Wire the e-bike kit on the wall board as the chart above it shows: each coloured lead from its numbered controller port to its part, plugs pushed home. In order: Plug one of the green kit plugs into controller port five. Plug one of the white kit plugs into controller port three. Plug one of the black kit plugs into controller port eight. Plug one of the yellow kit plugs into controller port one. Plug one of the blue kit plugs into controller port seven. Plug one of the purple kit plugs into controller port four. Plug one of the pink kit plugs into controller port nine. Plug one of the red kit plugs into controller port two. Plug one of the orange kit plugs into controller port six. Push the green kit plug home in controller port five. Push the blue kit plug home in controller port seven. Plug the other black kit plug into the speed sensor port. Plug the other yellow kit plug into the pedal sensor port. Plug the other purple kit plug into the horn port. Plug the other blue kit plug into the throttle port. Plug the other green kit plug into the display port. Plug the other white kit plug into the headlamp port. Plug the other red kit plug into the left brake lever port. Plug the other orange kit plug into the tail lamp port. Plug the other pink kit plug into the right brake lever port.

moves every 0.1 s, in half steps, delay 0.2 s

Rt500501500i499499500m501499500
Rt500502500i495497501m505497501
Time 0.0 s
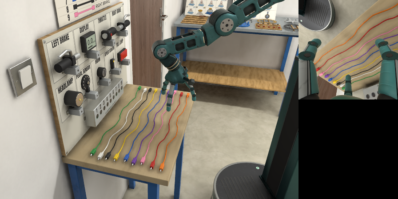C530 R530642508500600500401500490148t500416653i572542653m428542653e573559514

Rt500521506i484491505m516491505
Rt500523506i484491504m516491504
Rt500523505i484491503m516491503
Rt500527501i484491502m516491502
Rt500530498i484491501m516491501
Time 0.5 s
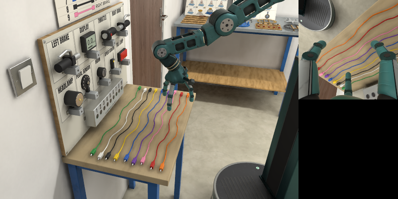C530 R530642508500600500401500490111t500439658i556532657m444532657e573559514

Rt500530495i484491500m516491500
Rt500529492i484491499m516491499
Rt500527489i487492498m513492498
Rt500526486i490494497m510494497
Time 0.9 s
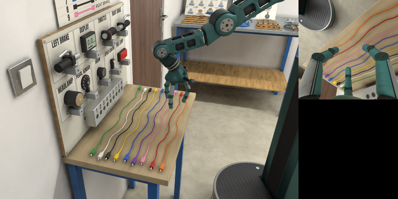C530 R530642508500600500401500490058t500475654i538522657m462522657e573559514

Rt500524484i493496497m507496497
Rt500521482i494497497m506497497
Rt500517484i495497498m505497498
Rt500515486
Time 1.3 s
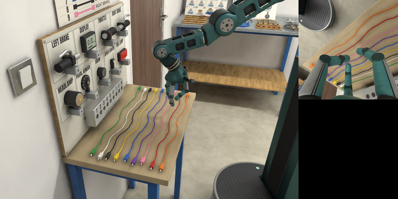C530 R530642508500600500401500490028t500504639i528516654m472516654e573559514

R500502502500500502500t500513483
R498506504500500504500t500512485
R498512506498500506500t500507490
R497516508497500508500t500503494
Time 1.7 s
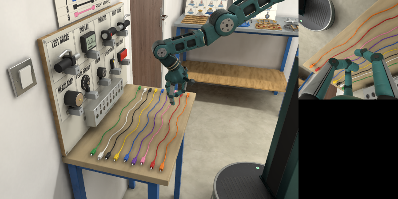C530 R530643509499600500401499490035t500523618i524514653m476514653e574561515

R499520510497502510500t500500496
R497522514497502512500t500500497
R499522516495500514500t500500496
R503522516495500516500t500500496
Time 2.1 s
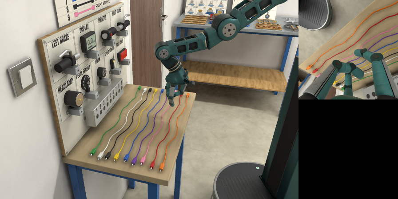C530 R529647511492600498401492491038t500528609i524514653m476514653e579567517

R509522519497500518500t500500496
R511520521497500520500t500500497
R514516523497500520500
R520510523497502522500
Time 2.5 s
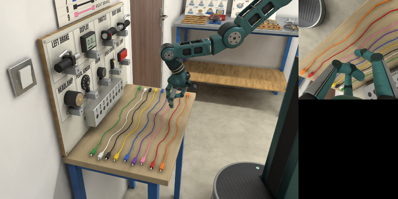C530 R530651514482598495402482491038t500528604i524514653m476514653e589577520

R527506522497502522500t500500501
R531500522496500524500t500501502
R535492522498500524500
R541486521499500522500t500501502
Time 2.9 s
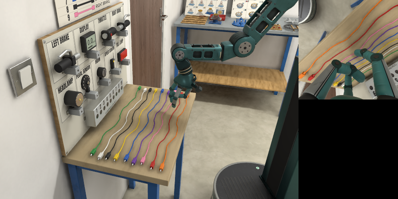C530 R534652518468594493406467493038t500529604i524514653m476514653e604588523

R543482519499500522500
R543476519501500522500t500500501
R543472517501500520500
R545468513501502518500
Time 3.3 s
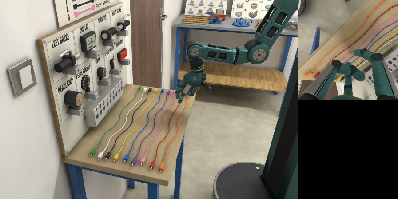C530 R542649523453588492413452493039t500530606i524514653m476514653e622594524

R543468511501502516500
R541468509501500516500
R536468508501500514500
R532470506501500512500
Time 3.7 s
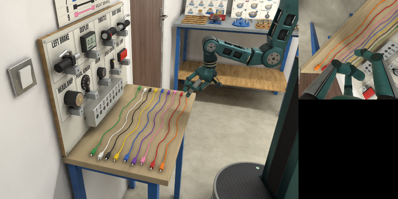C530 R551642525442581493419441493039t500529606i524514653m476514653e636597523

R526474506501500510500
R522482503501500508500
R514488503
R508492501500500502500
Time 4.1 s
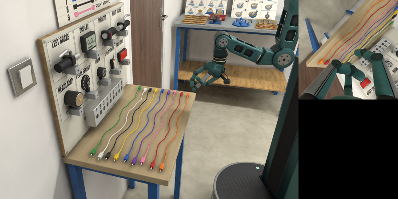C530 R557636527435576494425435492039t500530606i524514653m476514653e645597523

hold
R500500500
hold
hold
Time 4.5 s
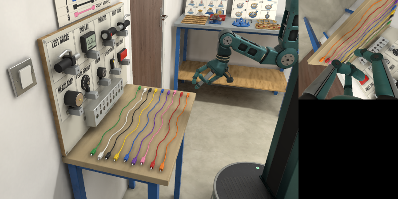C530 R558635527434575494425434492039t500529606i524514653m476514653e646597523

B500500502
B500500509
B500500523
B500500539
R500500498 B500500552
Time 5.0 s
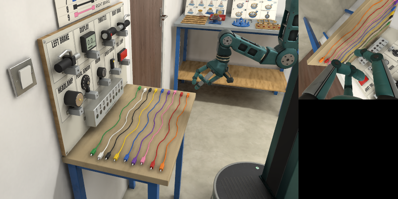C530 R558635524434575492426434490039t500529606i524514653m476514653e646597522

B500500563
R501500496 B500500571
B500500576
B500500578
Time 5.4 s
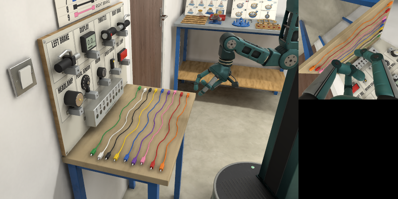C530 R560635506437575481428434478039t500530606i524514653m476514653e647597519

B500500577
B500500574
B500500567
B500500557
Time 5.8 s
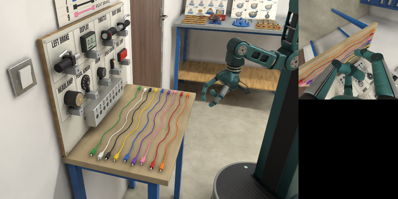C530 R566635484442575468435434463039t500529606i524514653m476514653e649597516

R499500502 B500500544
B500500530
B500500515
R499500502 B504500504
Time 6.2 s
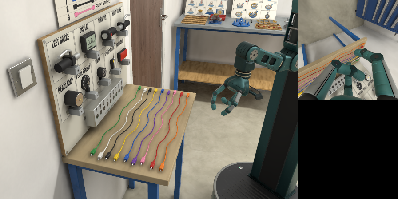C530 R573635471447575460440434454039t500530606i524514653m476514653e650597514

B512500499
R497500500 B524500499
B536500500
B546500500
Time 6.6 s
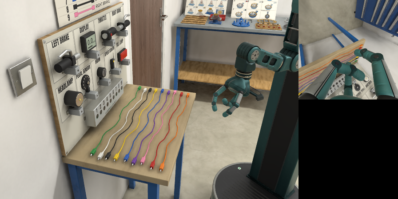C530 R570634469447575460441433454039t500529606i524514653m476514653e647597511

B555500500
B562500500
B567500500
B569500500
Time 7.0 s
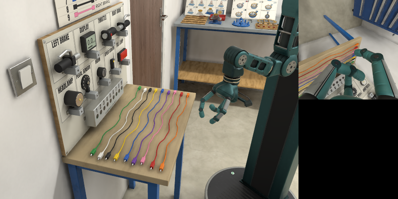C530 R552635455447575460441434454039t500529606i524514653m476514653e629597498

B570500500
B569500500
B566500500
B560500500
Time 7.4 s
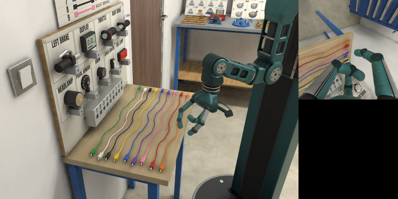C530 R530635437447575460441434454039t500530606i524514653m476514653e607597480

B552500500
B544500500
B533500500
B522500500
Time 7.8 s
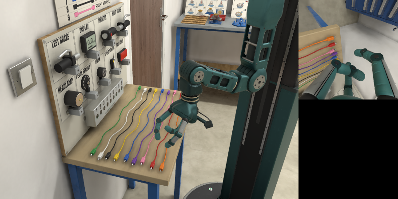C530 R512635423448575460441434454039t500529606i524514653m476514653e589597467

hold
B502500495
B499500487
B500500475
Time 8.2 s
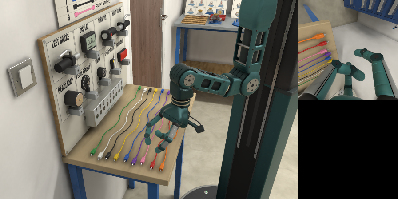C530 R507635420447575460441434454039t500530606i524514653m476514653e585597463

B500500465
R496502499 B500500455
B500500446
B500500438
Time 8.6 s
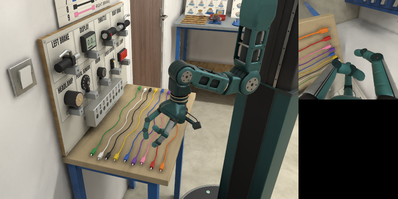C530 R502635431443575466436434461039t500529606i524514653m476514653e584597465

B500500431
B500500425
R499500502 B500500420
B500500416
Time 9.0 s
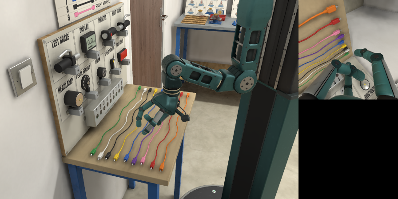C530 R496635448438575476430434472039t500530606i524514653m476514653e582597468

B500500415
B500500415
B500500415
B500500418
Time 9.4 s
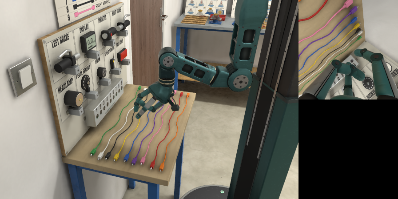C530 R493635474434575492426434490039t500529606i524514653m476514653e581597472

B500500421
B500500427
B500500432
B500500441
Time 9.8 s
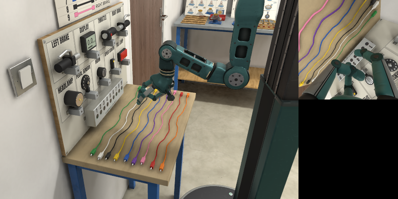C530 R495635498434575507425434507039t500529606i524514653m476514653e581597476

R500500498 B500500448
B500500458
B500500468
B500500479
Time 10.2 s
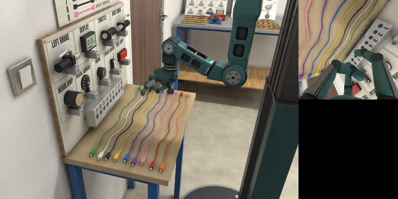C530 R500635514436575517428434519039t500530606i524514653m476514653e581597478

R499500498 B500500489
hold
hold
hold
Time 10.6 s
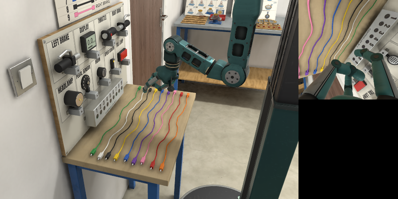C530 R502635517437575519428434521039t500529606i524514653m476514653e582597479

R499500517500508500500 B500500500
R500500538500518500500
R499500561500530500500
R499500574500536500500
R499498580499538498500
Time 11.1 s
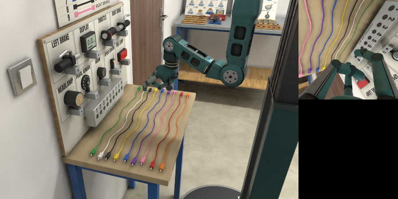C530 R502635524439575526431434529039t500530606i524514653m477514653e579597480

R499498580499540498500
R499500580500540500500
R500500582500540500500
R500500582500540500500
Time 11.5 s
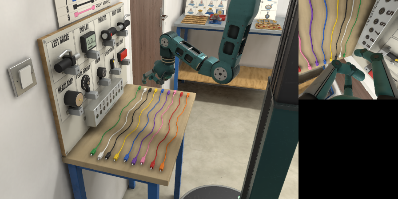C530 R502635541449575541441434548039t500529606i524514653m477514653e572597486

R498500581499540498500
R498500581499540498500
R499498580500538500500
R499498568500532500500
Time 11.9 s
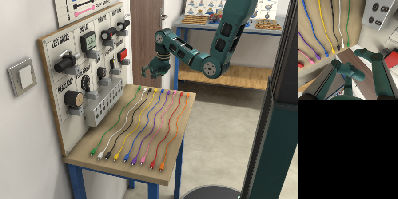C530 R502635558463576554457435563039t500529606i523514653m477514653e563595495

R499498553500526500500
R499498530500514500500
R501500510500506500500
hold
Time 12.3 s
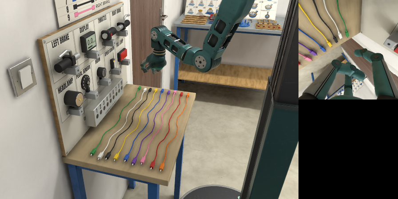C530 R503635570474576559469435570039t500530606i523514653m477514653e558592502

hold
hold
hold
R500504500
R500516500e500518500
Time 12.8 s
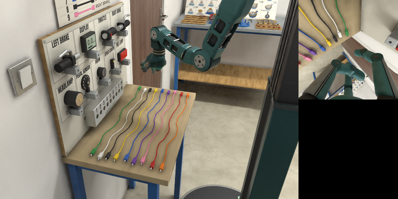C530 R503635569474576559470435570039t500529606i523514653m477514653e558592502

R500532500e500534500
R500540500e500544500
R498534501e500536500
R500520500e500522500
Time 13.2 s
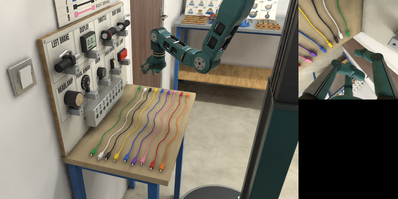C530 R503639569474576559469435570039t500530606i523514653m477514653e558597502

R500506500
hold
hold
hold
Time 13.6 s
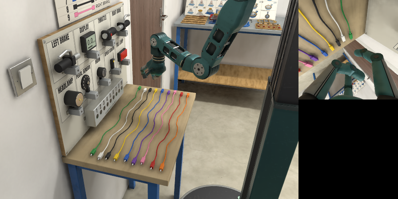C530 R503643569474576559469435570039t500529606i523514653m477514653e558600502

R485512507500506500500
R469526515500514500500
R451540523498524501500
R443546525498530501500
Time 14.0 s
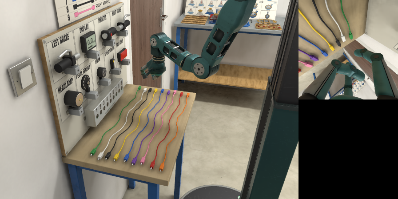C530 R501644570476576560471435571039t500530606i523514653m477514653e556599503

R447542524500526500500
R458534518500520500500
R468526513498516501500
R480516509498512501500
